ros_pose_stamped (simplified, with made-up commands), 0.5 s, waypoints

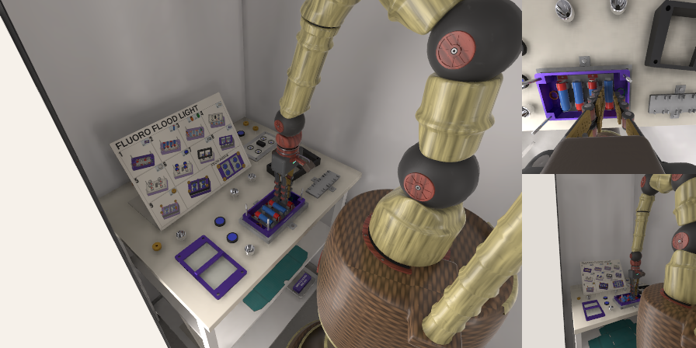R 370 -186 55, 0 0 -100, -33 -94 0, 19. Base. Camera 166 514 775, 29 -70 -66, -93 -38 0
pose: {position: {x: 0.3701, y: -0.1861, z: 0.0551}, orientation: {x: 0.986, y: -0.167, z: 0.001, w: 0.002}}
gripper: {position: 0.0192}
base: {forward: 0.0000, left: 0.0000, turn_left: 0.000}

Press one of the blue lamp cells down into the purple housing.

pose: {position: {x: 0.3689, y: -0.1856, z: 0.0586}, orientation: {x: 0.986, y: -0.167, z: -0.001, w: 0.002}}
gripper: {position: 0.0004}
